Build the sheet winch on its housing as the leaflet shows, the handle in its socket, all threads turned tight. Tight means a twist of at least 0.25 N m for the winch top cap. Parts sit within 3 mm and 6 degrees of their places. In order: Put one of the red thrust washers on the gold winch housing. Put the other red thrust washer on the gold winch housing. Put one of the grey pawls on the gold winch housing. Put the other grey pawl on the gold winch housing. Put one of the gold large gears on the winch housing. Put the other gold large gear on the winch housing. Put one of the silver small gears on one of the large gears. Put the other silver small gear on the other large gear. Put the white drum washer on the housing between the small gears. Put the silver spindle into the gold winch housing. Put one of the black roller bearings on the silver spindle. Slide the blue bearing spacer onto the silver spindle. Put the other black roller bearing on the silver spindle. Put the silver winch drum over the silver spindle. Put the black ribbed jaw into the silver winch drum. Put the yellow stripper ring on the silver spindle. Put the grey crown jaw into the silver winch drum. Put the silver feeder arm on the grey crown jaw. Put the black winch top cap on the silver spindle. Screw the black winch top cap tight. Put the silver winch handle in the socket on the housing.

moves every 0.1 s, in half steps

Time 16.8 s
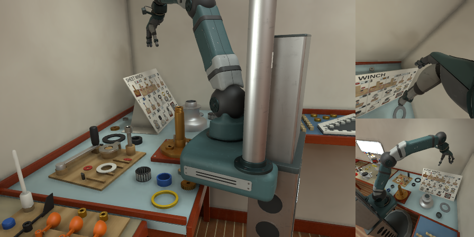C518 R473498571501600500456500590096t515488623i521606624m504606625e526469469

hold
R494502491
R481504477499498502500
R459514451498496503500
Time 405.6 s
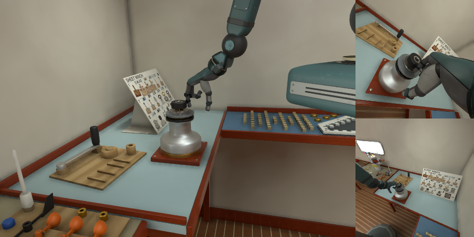C518 R520551455495600503418494557041t515505624i515578626m506544574e575419422

R476504466499490497500i503506500
R469502474500490500500i503510500
R464500482500492500500i501513500
R461498490500494500500i500515500
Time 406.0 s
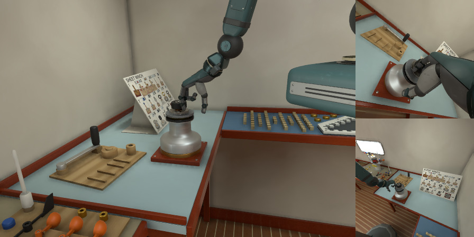C518 R515551450496600503414495551041t515506624i518580626m506544574e573419419

R461498502i500515499
R463500510499500502500i498514498
R470500519i497510498
R476500523
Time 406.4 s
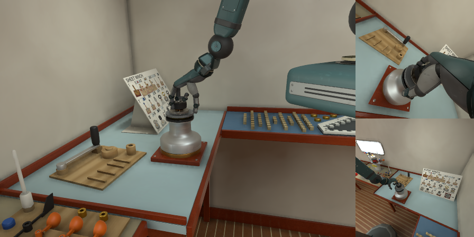C518 R508551452496600503414495550049t515505624i518594625m506544574e571421419

R485498528500504500500
R493500534500506500500i497500500
R502500534499508502500i498498500
R510500534499508502500i497495501
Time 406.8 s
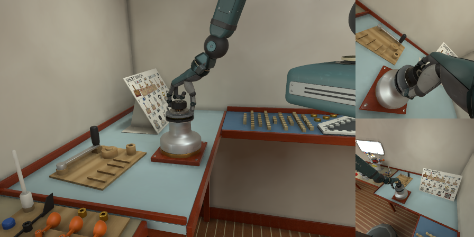C518 R507551458495600503416495554050t515505624i516596624m506544574e570422422

R519500530500508500500i498494501
R526500526500508500500i498493501
R531500519500508500500i499491501
R535500512500508500500i500490501
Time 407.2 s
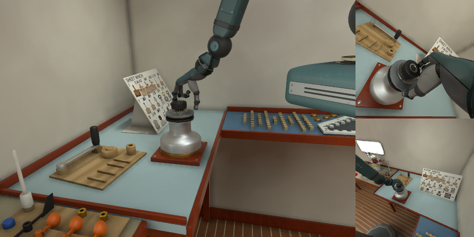C518 R511551463496600503419495558049t515505624i513594625m506544574e572422424

R537500501i501489501
R536500492i501489501
R530500481i502490501
R523500474i503491501
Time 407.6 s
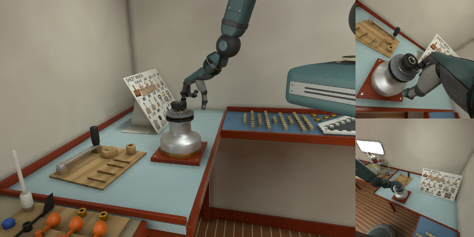C518 R518551461495600503420494560045t515505624i513586625m506544574e574420424

R516500467500496500500
R508500465500494500500i503497500
R498502466500492500500i503501500
R488502467500492500500i502503500
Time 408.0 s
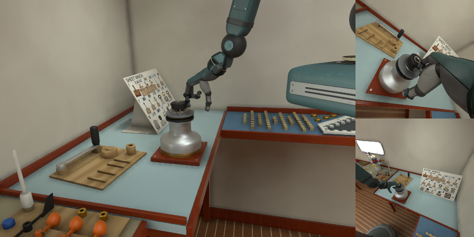C518 R520551455495600503418494557042t515505624i515579625m506544574e575419422

R479502469498490499500i502506500
R472502473498490499500i502508500
R467502482498492499500i501510500
R464502490498494499500i500512500
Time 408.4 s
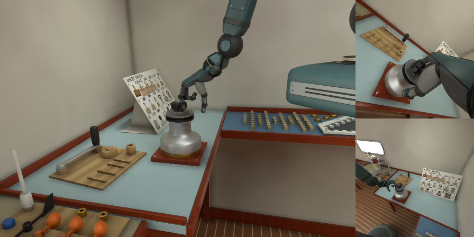C518 R515551450495600503415495552042t515506624i517580626m506544574e573419419

R462502500500496500500i499513499
R464500508i499514499
R470500519i499512499
R478498524i498508499
